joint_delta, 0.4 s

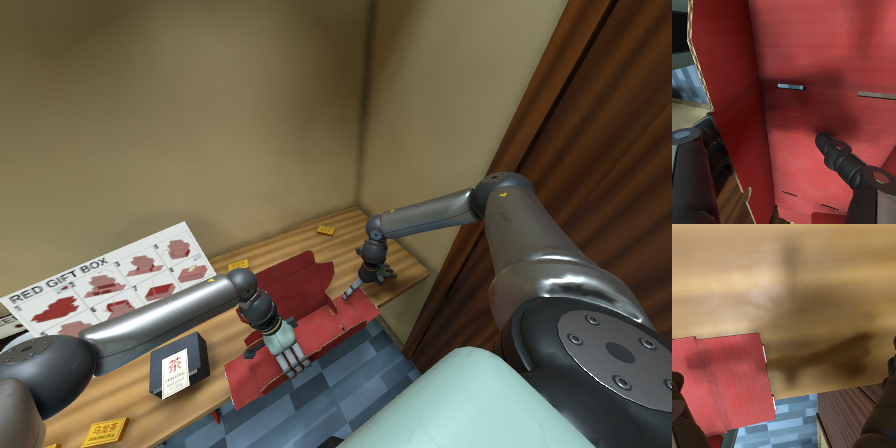R joints 84 58 -121 95 -53 -15 -142, 488 -407 812, 10 -10 -99, -3 -99 10, 126, tips 0 -103 125, 23 102 129, 0 102 129, -23 103 129. L joints 71 4 -104 75 -64 6 -22, 409 -78 812, -29 -20 -94, 96 -7 -28, 67, tips 0 42 144, 23 -44 146, 0 -43 147, -23 -43 147. Torso joints 813. Base. Camera 126 -45 1548, 64 -39 -66, -52 -86 0

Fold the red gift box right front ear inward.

R524570507560460578664500t500511509i500488507m500488507r500489506 L493490495475497523484502t500503501i500502500m500501500r500501500 T498 B500500500
